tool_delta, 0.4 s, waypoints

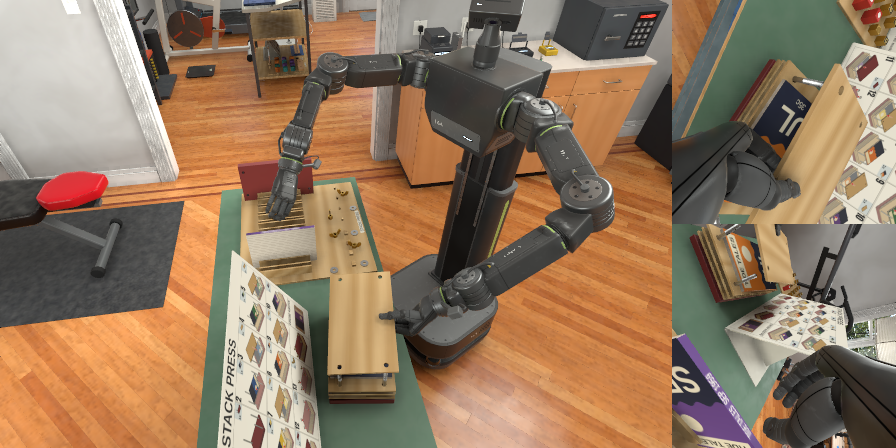R -166 716 825, -47 88 -10, 16 -3 -99, 18, tips 12 24 104, 17 54 105, 4 54 105, -11 55 102, -23 56 91. L 91 766 525, -99 -5 13, 8 -97 25, 0, tips 13 -35 105, 14 -49 105, 2 -45 104, -10 -41 101, -23 -44 91. Base. Camera 922, -1 68 74, 100 2 0

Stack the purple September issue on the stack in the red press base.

R517498534500498499501t500499500i500500500m500500501r500500500 L500499500500500500500t499471485i503520491m502508496r500501499l500500500 B500500500
